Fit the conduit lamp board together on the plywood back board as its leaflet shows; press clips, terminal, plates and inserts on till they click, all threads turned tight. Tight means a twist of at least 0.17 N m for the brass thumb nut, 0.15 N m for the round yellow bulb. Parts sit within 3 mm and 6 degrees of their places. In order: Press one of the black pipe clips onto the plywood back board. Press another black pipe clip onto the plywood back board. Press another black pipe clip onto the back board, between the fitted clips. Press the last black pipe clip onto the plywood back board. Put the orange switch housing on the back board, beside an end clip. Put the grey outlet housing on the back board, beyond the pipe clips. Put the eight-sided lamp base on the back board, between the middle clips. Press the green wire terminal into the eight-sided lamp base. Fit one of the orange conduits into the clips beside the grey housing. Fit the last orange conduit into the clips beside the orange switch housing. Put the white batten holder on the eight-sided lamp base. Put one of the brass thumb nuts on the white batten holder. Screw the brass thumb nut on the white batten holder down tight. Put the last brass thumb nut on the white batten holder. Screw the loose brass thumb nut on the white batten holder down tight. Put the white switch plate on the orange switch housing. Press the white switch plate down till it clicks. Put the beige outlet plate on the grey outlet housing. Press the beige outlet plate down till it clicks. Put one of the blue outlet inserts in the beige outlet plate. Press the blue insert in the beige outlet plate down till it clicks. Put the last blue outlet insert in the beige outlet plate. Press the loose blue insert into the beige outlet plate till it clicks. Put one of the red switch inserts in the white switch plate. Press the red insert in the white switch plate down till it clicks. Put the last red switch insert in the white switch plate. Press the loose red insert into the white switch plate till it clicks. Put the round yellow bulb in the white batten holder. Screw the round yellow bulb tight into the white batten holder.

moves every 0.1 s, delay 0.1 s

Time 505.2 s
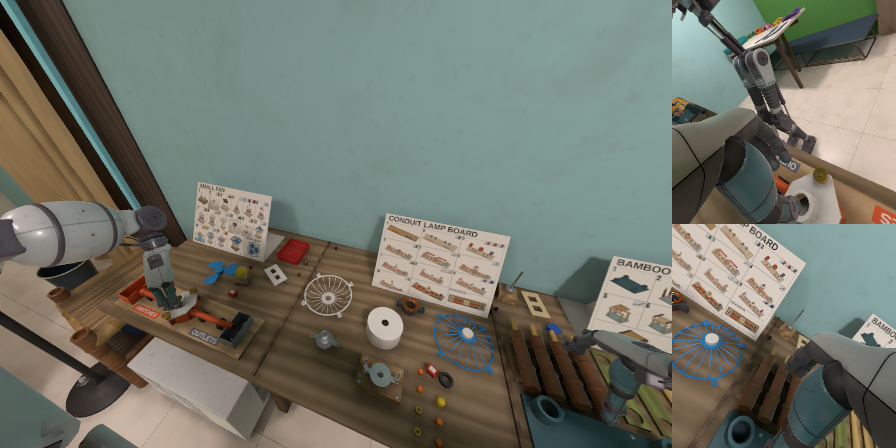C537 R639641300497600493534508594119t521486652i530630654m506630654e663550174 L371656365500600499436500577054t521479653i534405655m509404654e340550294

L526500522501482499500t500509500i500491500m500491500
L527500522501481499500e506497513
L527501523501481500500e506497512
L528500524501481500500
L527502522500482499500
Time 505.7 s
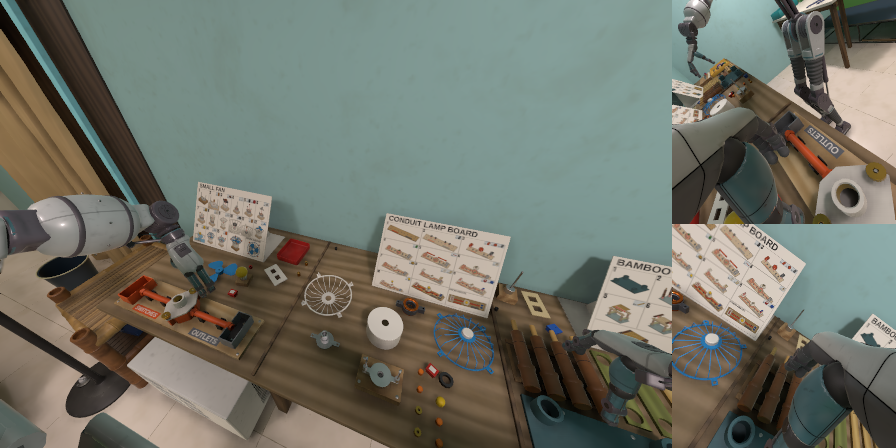C537 R639641300497600492534508594119t521486652i530630654m506630654e663550174 L386657377499600499414499551072t521488653i534396655m509396654e344550301

L526500523501482499500
L526500523501481499500
L527500523501481499500
L527501523502482499500
L527501522502482499500
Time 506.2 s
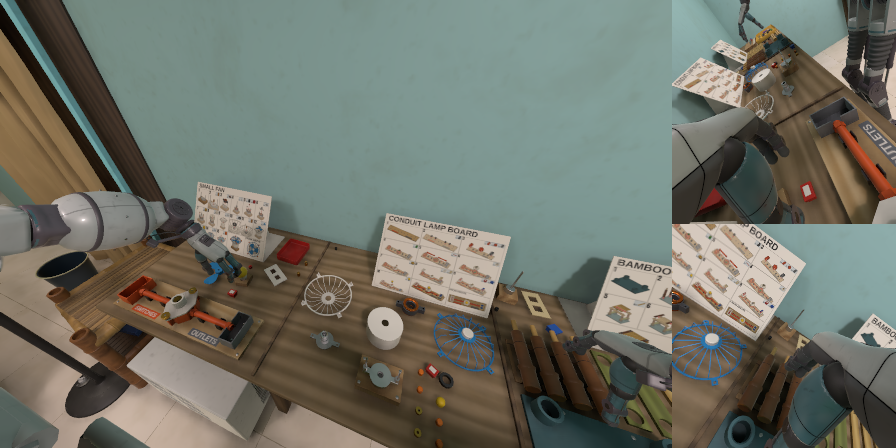C537 R639641300497600493534508594119t521486652i530630654m506630654e663549174 L400657390499600499402500518072t521488653i534396655m509396654e347550306

L527501522501482499500
L527500523501482499500e507496510
L527500523501481500500
L528500523502481500500
L527502521501482499500
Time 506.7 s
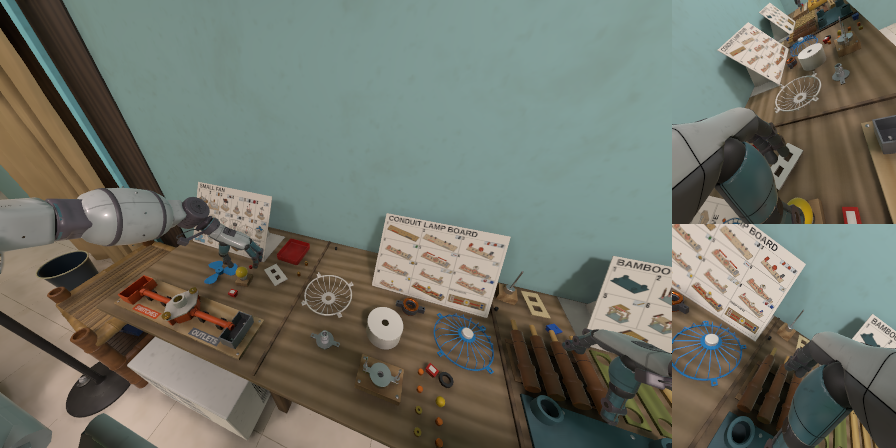C537 R639641301497600493534508594119t521486652i530630654m506630654e663550174 L415658403499600499402499482072t521488653i534396655m509396654e351550312

L527501522501482499500
L526505522502482500500
L525510520502482500500
L519519515501482499500
L513525510501483499500
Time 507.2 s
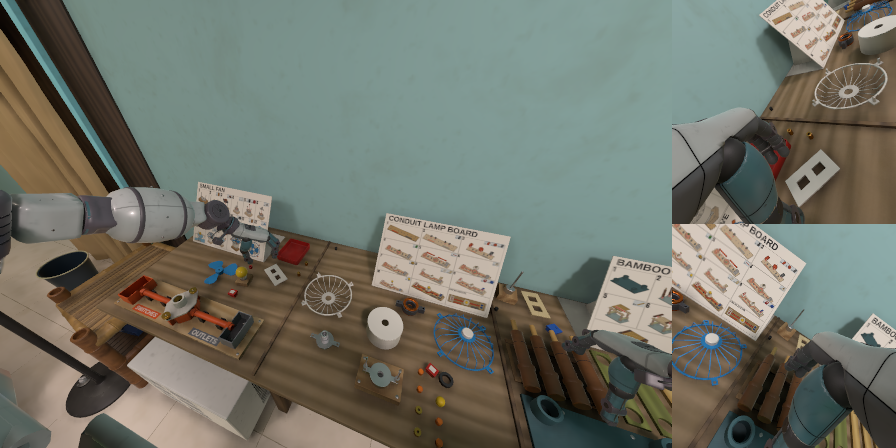C537 R639641301497600493534508594119t521486652i530630654m506630654e663550174 L429663414500600499413500450072t521488653i534396655m509395654e357550320

L505526504501488500500e505509506
L501520502502493500500e502512502
L499513499e500508499
Le499502498
hold
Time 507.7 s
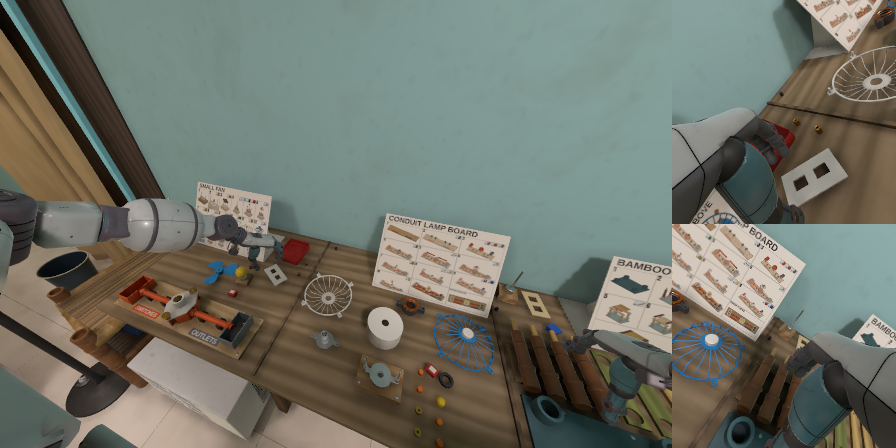C537 R639641301497600493534508594119t521486652i530630654m506630654e663550174 L430671415500600500420500440072t521488653i534396655m509395654e359553322

hold
L506508496
L511517492
L513522490500499500500
L512520492
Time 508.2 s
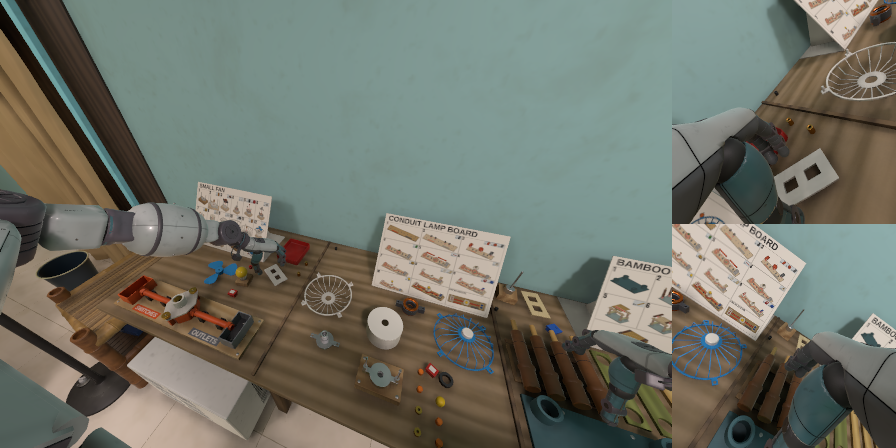C537 R639641300497600493534508594119t521486652i530630654m506630654e663550174 L433676412500600500420500439072t521488653i534396655m509395654e360554323

L508519494500500500500
L502517497
L500509499
L500503500
hold
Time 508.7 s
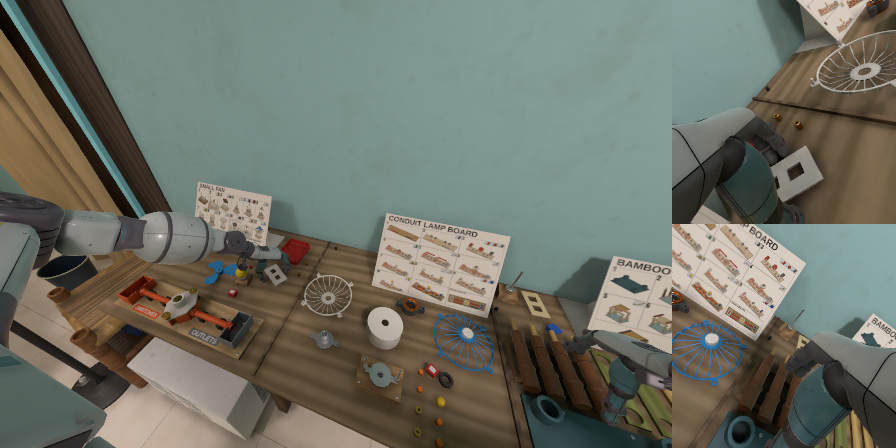C537 R639641301497600493534508594119t521486652i530630654m506630654e663550174 L436684410500600500421500439072t521488653i534396655m509395654e363558325

hold
L500502500
L500503500
Lt500500501
hold
Lm499500500
hold
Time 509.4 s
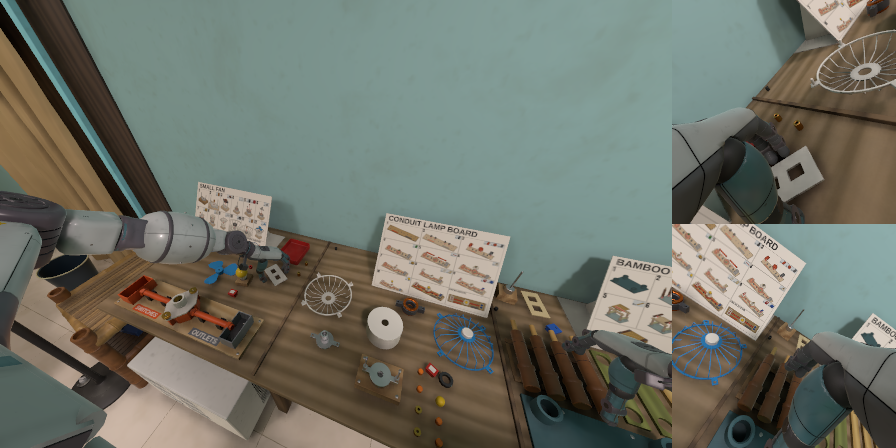C537 R639641301497600493534508594119t521486652i530630654m506630654e663550174 L436684411500600500421500439072t521489654i534396655m509396654e363558326

hold
L499502500i500501500m500501500
L499501500t501495500i500503500m500503500
Lt501490499i499506500m500505499
L500501500t501488499m500505499
Lt500492499i500502500m500502500
Lt500499500i500499500m501499501
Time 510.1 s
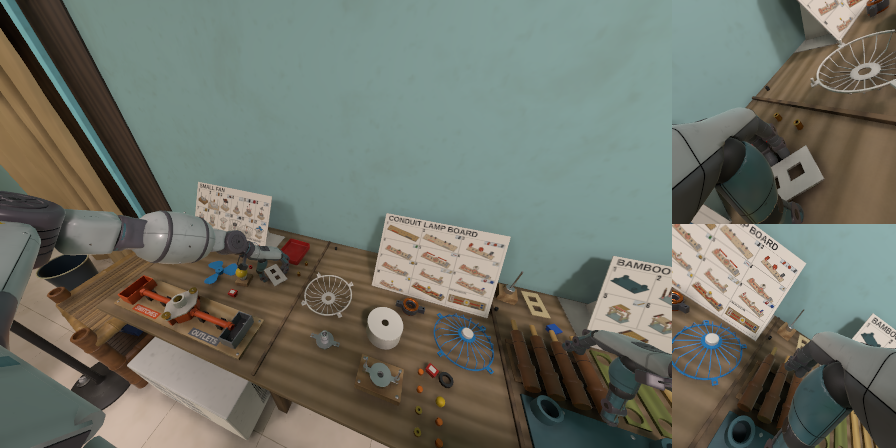C537 R639641300497600493534508594119t521486652i530630654m506630654e663550174 L436684410500600500421500439059t522480653i533401655m508401653e363558325

Lt500497500i500505500m500505500
Lt500491499i500508499m500508499
L500500500t501484498i500512499m500511498
L500492500t501483498e498492499
L500481500t501482497i499509499m500509498e495487497
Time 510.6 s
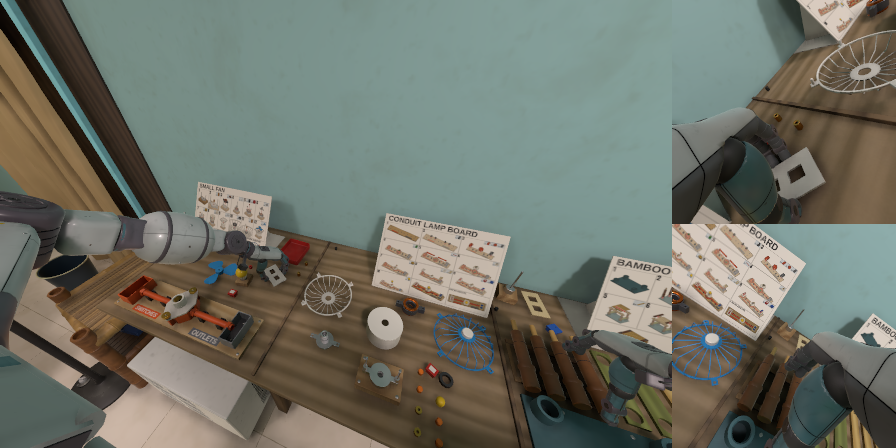C537 R639641300497600493534508594119t521486652i530630654m506630654e663550174 L436684410500600500421500439053t522479653i534405654m509405654e363558325

L501471500t501481497i499510499e490489491
L500467499m499510499e488490488
L499463499
L500461500
L500469500
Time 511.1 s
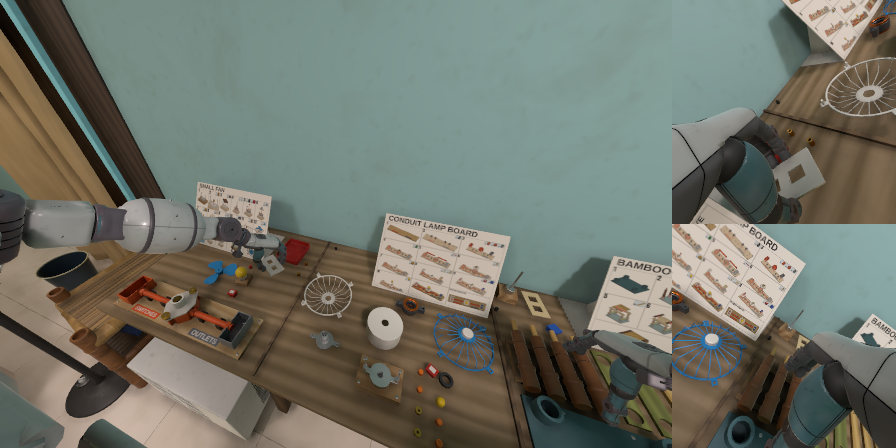C537 R639641300497600493534508594119t521486652i530630654m506630654e663549174 L436664410500600501421500439052t522479653i534406655m509406655e356550319

L501478500
L500490500
L500497501
hold
hold
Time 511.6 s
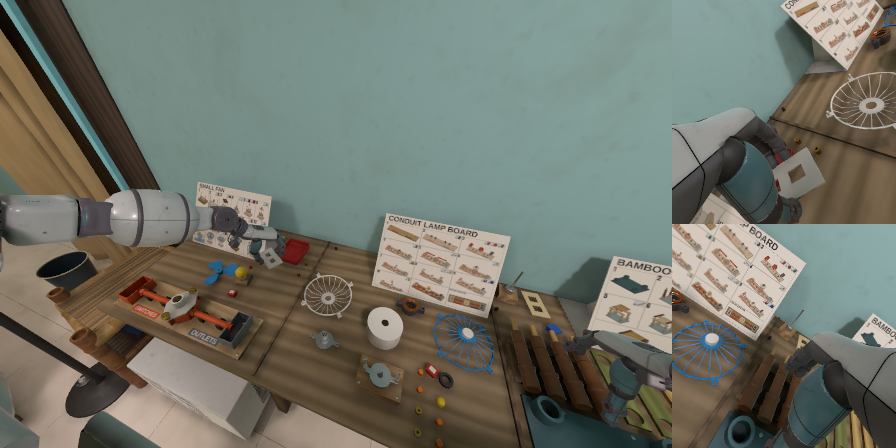C537 R639641300497600493534508594119t521486652i530630654m506630654e663549174 L436658410500600500421500439052t522479653i534406655m509406655e355548317

hold
B499503500
B496507500
B493513500
B490518500
B488523500
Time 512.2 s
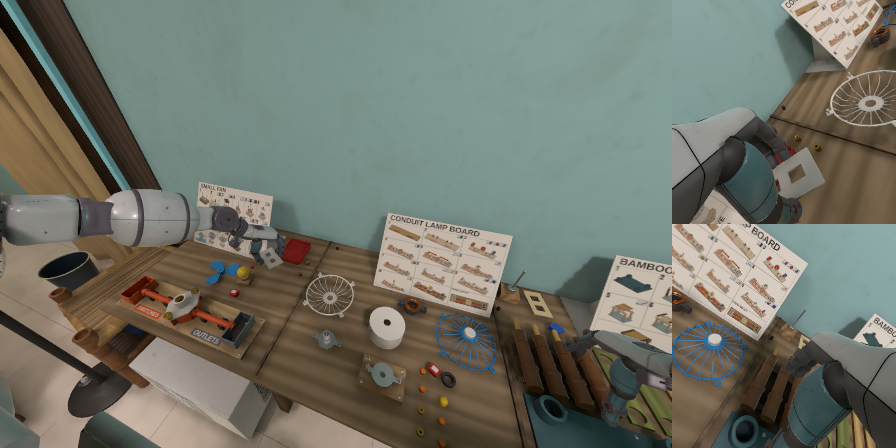C537 R639641300497600493534508594119t521486652i530630654m506630654e661549173 L435658410500600500421500439052t522479653i534406655m509406655e352548317

B485527500
B484530500
B483533500
B481535500
B480536500
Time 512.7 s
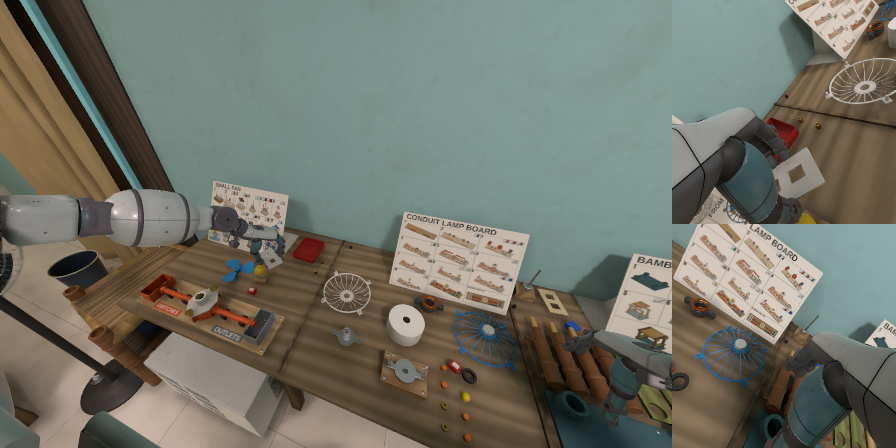C537 R639641300497600493534508594119t521486652i530630654m506630654e660550173 L436658410500600500421500439052t522479653i534406655m509406655e352549317

B481536500
B481535500
L501500500 B482534500
B483532500
B484529500
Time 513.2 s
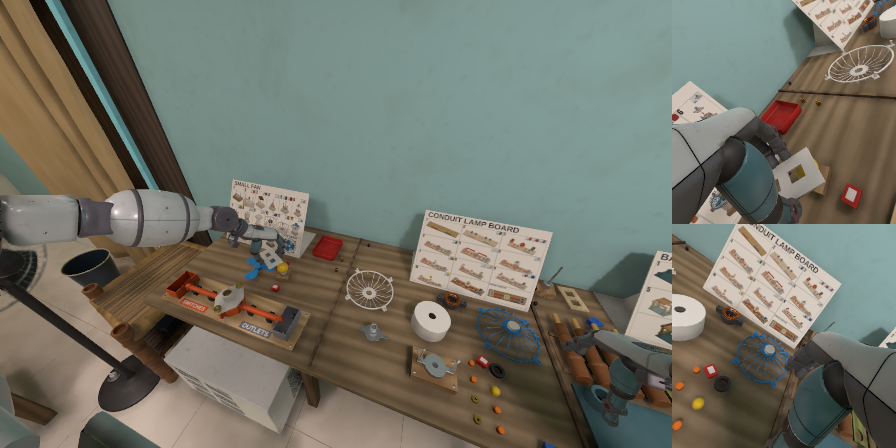C537 R639641300497600493534508594119t521486652i530630654m506630654e661550174 L436658410500600500421500439052t522479653i534406655m509406655e353549317

B486526500
B488522500
B491517500
B494512500
B496507500
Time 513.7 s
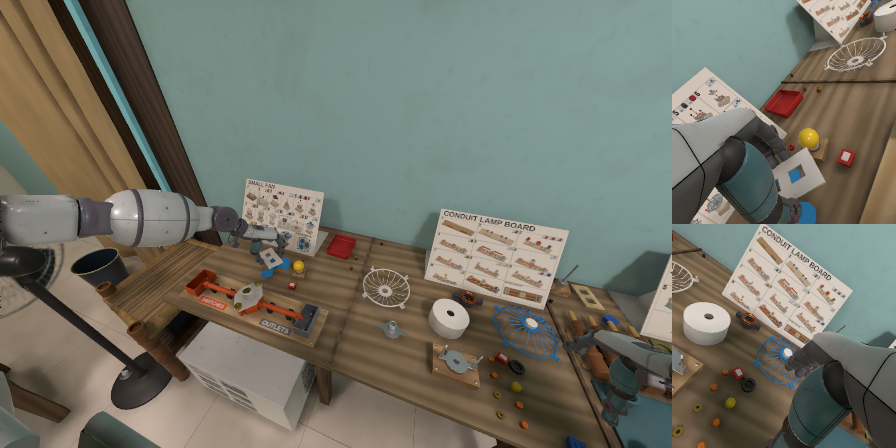C537 R639641300498600493534508594119t521486652i530630654m506630654e664550174 L436658410500600500421500439052t522479653i534406655m509406655e355549317

hold
hold
hold
hold
hold
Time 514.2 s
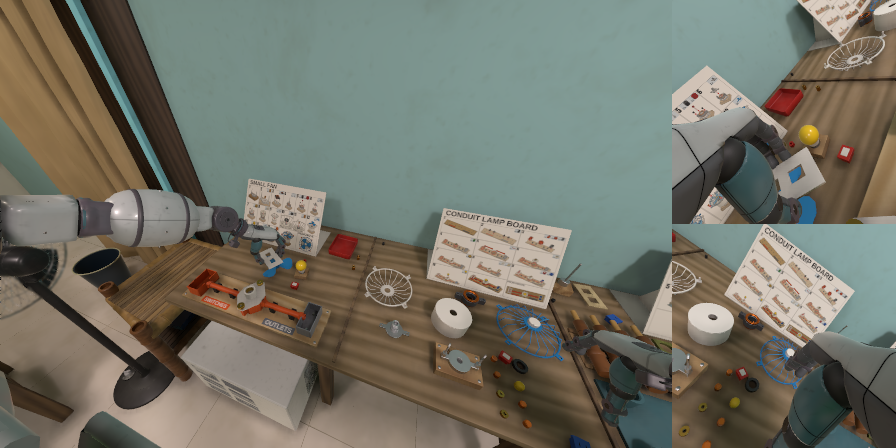C537 R639641300497600493534508594119t521486652i530630654m506630654e663550174 L436658410500600500421500439052t522479653i534406655m509406655e354549317

L489500498500504500500
L477500495500509500500
L467500493500513500500
L460500492500516500500
L456500491500517500500
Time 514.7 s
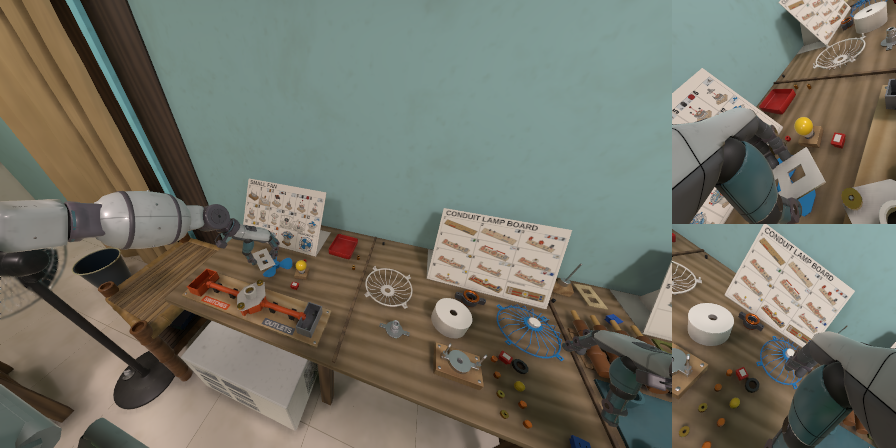C537 R639641300497600493534508594119t521486652i530630654m506630654e663549174 L425658408500600500412500452052t522479653i534406655m509406655e350551311

L456501491500517500500
L456501491500517501500
L457501490500518501500
L456500490499518501500e499499499
L456500491499518501500e501498502
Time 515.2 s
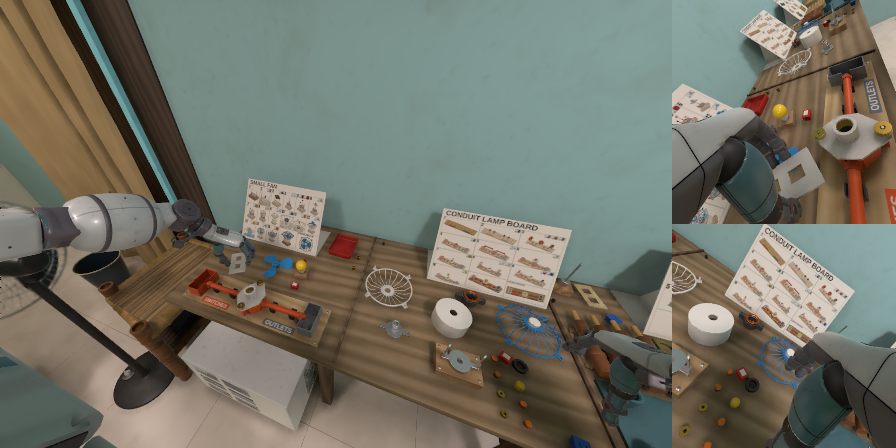C537 R639641300497600493534508594119t521486652i530630654m506630654e663549174 L404658403500600502402501480052t522479653i534406655m509406655e347553306

L456500492499517501500
L456501491499517501500t502481497m500509497
L456501490499518501500
L458503491500518502500
L466511493500516502500
